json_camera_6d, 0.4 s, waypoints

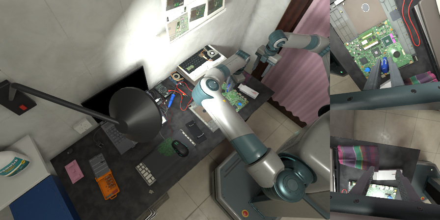R 595 -245 1211, 5 47 88, 64 66 -39, 60. L 401 -140 1199, 5 47 88, -34 -82 46, 19. Base. Camera 1131, -5 -47 -88
{"right": {"position": [0.595, -0.245, 1.211], "rotation": [0.767, -0.584, 0.265, 0.639, 0.661, -0.393], "gripper": 0.060}, "left": {"position": [0.401, -0.140, 1.199], "rotation": [-0.938, 0.324, -0.119, -0.342, -0.820, 0.459], "gripper": 0.019}, "base": [0.000, 0.000, 0.000]}

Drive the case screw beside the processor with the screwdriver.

{"right": {"position": [0.595, -0.245, 1.211], "rotation": [0.767, -0.584, 0.265, 0.639, 0.661, -0.393], "gripper": 0.060}, "left": {"position": [0.401, -0.139, 1.200], "rotation": [-0.939, 0.323, -0.118, -0.339, -0.819, 0.462], "gripper": 0.000}, "base": [0.000, 0.000, 0.001]}
